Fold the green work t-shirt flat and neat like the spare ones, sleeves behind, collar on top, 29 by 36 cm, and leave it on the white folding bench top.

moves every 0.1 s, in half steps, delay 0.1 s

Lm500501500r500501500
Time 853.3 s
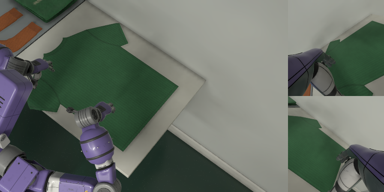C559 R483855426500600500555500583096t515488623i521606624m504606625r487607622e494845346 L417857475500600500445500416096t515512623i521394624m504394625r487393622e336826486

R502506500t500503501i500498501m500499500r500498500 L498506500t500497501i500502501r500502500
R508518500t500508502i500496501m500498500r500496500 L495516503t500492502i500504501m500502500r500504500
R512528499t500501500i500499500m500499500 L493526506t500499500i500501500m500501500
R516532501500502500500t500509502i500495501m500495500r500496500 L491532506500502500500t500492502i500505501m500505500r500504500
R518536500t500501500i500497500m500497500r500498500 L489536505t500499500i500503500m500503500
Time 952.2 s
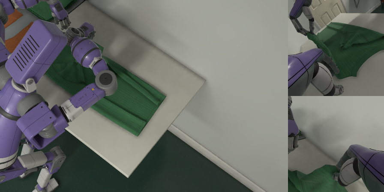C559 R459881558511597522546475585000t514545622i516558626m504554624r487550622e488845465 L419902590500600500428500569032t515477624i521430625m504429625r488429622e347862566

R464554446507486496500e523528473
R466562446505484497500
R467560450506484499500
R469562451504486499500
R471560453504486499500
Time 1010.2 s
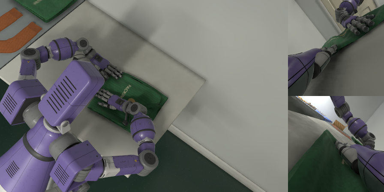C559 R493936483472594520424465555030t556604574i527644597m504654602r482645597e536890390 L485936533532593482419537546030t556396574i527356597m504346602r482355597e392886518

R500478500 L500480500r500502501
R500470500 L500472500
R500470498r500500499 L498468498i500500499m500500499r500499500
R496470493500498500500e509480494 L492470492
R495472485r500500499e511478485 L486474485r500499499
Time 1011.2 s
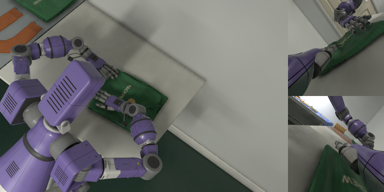C559 R490926475473594520423466554029t555604574i526643597m504654602r482645597e539884384 L479926526531593483419536547029t556396574i527356597m505347602r482355597e382879518

R486512462i500501500 L468514468
R489520470498498502500i500500501 L476522475
R491526479i500500501 L484526483
R495528489500498500500 L492530490
R497530497e497508503 L495530497
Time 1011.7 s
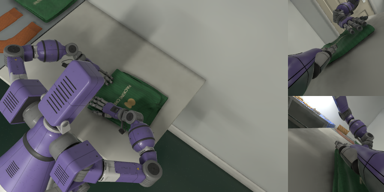C559 R487930467471594519422466553030t555604574i527644597m504654602r482645597e539886377 L473931519531593482419536547029t556396574i527356597m505347602r482355597e374878515

R500530500 L500530500
R500526502i500500499 L500526500
R500516500 L500516500
hold
Ri500499501
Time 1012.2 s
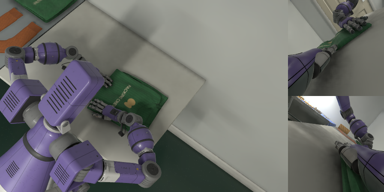C559 R487935467471594520422465552030t555604574i527644595m504654601r483645596e538888377 L472936519532593482419536547029t556396574i527356597m505347601r482354596e374880515

Rm500499501r500499502 Lm499500501r500501502
Ri500499502 Lr500502502
Rm500498501 Lm500500501r500502503
Lr500502503
Ri501498502
Lr500503503
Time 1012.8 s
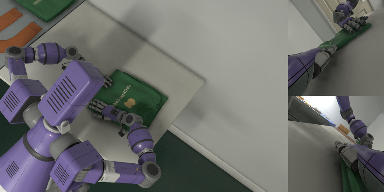C559 R486935467471594520422465552030t555604574i526644596m504653602r483645597e538888377 L472936519532593482419536547030t556396574i527356597m504346602r482354596e374880515

hold
R500498500m501499501 L500498500
R500480500498500498500r499498502 L500486500
R502462498 L500472502501500504500
R503452497497500497500i500499501m500500501 L498462502
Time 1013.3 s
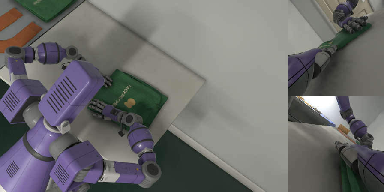C559 R486934467471594520422465553029t555604574i527643597m505653602r482645598e539888377 L472935519532593482419536547030t556396574i527356597m504346602r482355598e374880515

R505450495497500497500i499501499r500501499 L498458502r500500499
R506454489497500497500m499501500e512466491 L497460503500500502500r500499499
R511454477497502497500e511464477 L493458506503498503500
R518458461497504497500e510466459 L485458507503498503500r500499499
R523458448497504497500e507468445 L478456511503498503500
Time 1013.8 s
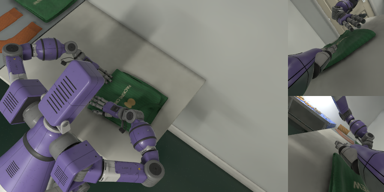C559 R488922464474595518422469554030t555604574i526643597m504654602r482645598e541880375 L471926520529594483418533547030t556396574i527356597m504346602r482355598e372875515

R527462437497502497500e502470434 L470460515501498504500
R534464431497502497500e498468425 L463460520501498506500
R538468428495502497500 L460462523501498506500
R538474430495502497500 L458464523503498503500
R541476434495502497500 L456468524503496503500
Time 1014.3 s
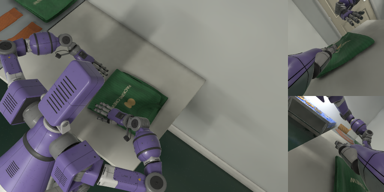C559 R496913448478596516422473557030t555604574i526644597m504654602r482645598e542872357 L463915524526596486416529546030t556396574i527356597m504346602r482355597e366868514

R540480438495502497500 L458472522503496505500
R542480440495502495500 L460474521501496506500
R543482442497502495500 L460474521501496504500
R545482443497502497500 L460478521501496504500
R543486444495502497500 L460480521503496503500
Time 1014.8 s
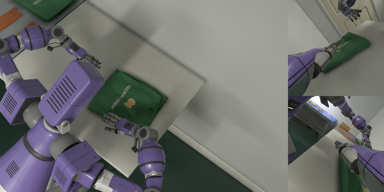C559 R507907432482597514422477559030t555604574i526644597m504654602r482645598e537866341 L453908530523597489414526543030t556396574i527356597m504346602r482355597e360862511

R543488446495502497500 L462484521503496503500
R540492450497502497500 L461486519501496504500
R539494455497502497500 L463488518501498504500
R536496459 L469490517501498504500
R533498464498502498500 L472492514501498504500
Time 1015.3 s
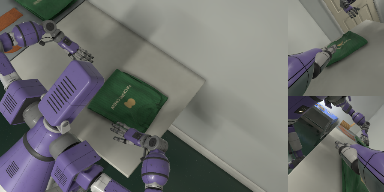C559 R517904419485598513423481561030t555604574i526644597m504654602r482645598e531862329 L442904535521597491412523541030t556396574i527356597m504346602r482355597e355857508

R526498470498502498500 L476494511
R515500482 L485496507500498502500
R505500495
hold
hold
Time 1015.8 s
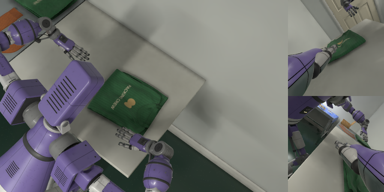C559 R523904413486598511423482562030t555604574i526644597m504654602r482645598e529861326 L438902537519598492410521539030t556396574i527356597m504346602r482355597e353855506

hold
hold
hold
hold
hold
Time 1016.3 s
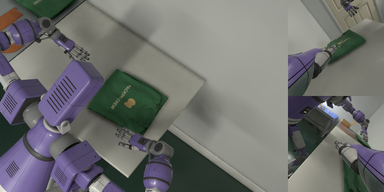C559 R523904413486598511423482562030t555604574i526644597m504654602r482645598e529861326 L438902537519598492410521540030t556396574i527356597m504346602r482355597e353855506

hold
hold
hold
hold
hold
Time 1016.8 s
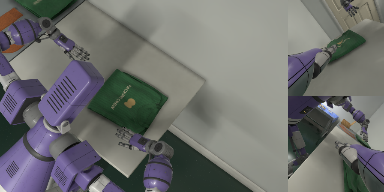C559 R523904413486598511423482562030t555604574i526644597m504654602r482645598e529861326 L438902537519598492410521540030t556396574i527356597m504346602r482355597e353855506

done
